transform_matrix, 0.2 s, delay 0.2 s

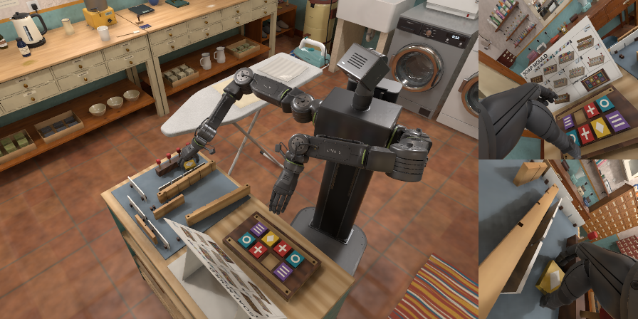R 358 -631 859, -11 -18 -98, 87 -50 0, 64, tips 12 1 105, 20 78 105, 5 77 105, -8 34 55, -18 33 50. L 489 -91 1092, 0 0 -100, -100 0 0, 81, tips 13 10 103, 18 -89 104, 3 -90 105, -11 -90 102, -24 -88 86. Base. Camera 1118 190 1936, -59 -41 -70, -56 83 -2
right matrix: 0.489 0.866 -0.107 0.358 0.847 -0.501 -0.180 -0.631 -0.209 -0.003 -0.978 0.859; gripper: 0.064; thumb: 0.012 0.001 0.105; index: 0.020 0.078 0.105; middle: 0.005 0.077 0.105; ring: -0.008 0.034 0.055; little: -0.018 0.033 0.050
left matrix: 0.001 -1.000 -0.002 0.489 -1.000 -0.001 0.002 -0.091 -0.002 0.002 -1.000 1.092; gripper: 0.081; thumb: 0.013 0.010 0.103; index: 0.018 -0.089 0.104; middle: 0.003 -0.090 0.105; ring: -0.011 -0.090 0.102; little: -0.024 -0.088 0.086
base: 0.000 0.000 0.000

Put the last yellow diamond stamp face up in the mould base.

right matrix: 0.489 0.866 -0.106 0.357 0.846 -0.501 -0.181 -0.631 -0.210 -0.001 -0.978 0.853; gripper: 0.061; thumb: 0.012 0.003 0.105; index: 0.020 0.075 0.105; middle: 0.005 0.074 0.105; little: -0.018 0.033 0.049
left matrix: 0.001 -1.000 -0.002 0.489 -1.000 -0.001 0.002 -0.091 -0.002 0.002 -1.000 1.093
